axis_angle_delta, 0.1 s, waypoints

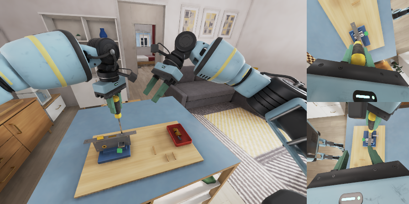R 523 -121 338, -13 64 -75, 98 21 0, 58. L 569 12 277, 1 0 -100, -77 63 -1, 29. Base. Camera 194 -27 508, 82 -26 -50, -30 -95 0

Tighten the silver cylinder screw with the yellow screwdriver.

right position: 0.1 0.0 0.0; rotation: 0.88 0.37 0.28 0.5
left position: 0.0 0.0 -0.5; rotation: 0.01 0.02 -1.00 26.5; gripper: 0.0
base: 0.0 0.0 0.0
